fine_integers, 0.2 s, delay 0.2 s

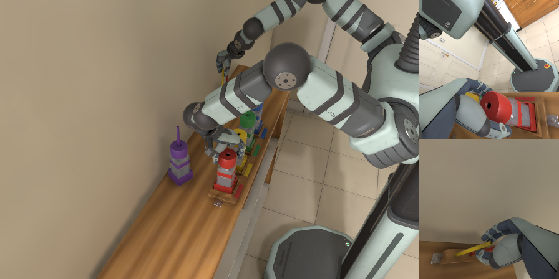R 607 -219 164, 1 0 -100, 77 -64 1, 17, tips 13 25 104, 20 54 106, 5 54 106, -8 33 56. L 443 193 150, 2 1 -100, 69 73 2, 64, tips 12 0 104, 21 -77 105, 6 -76 105, -8 -35 50. Base. Camera 245 875 875, 26 -69 -68, -93 -37 2
60741,-21927,16352,28372,13356,90,1660,1295,2488,10397,1970,5406,10569,536,5409,10575,-847,3330,5559,44280,19331,14953,11548,29035,191,6405,1233,18,10422,2058,-7661,10539,552,-7633,10501,-843,-3514,5030,0,0,0

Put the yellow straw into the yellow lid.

60682,-21978,16368,28382,13354,106,1647,1307,2455,10405,1979,5425,10529,500,5446,10537,-798,3349,5557,44464,19227,15029,-2766,31115,97,6359,1234,-152,10423,1957,-7704,10546,548,-7736,10497,-842,-3379,5557,-2,-3,-3
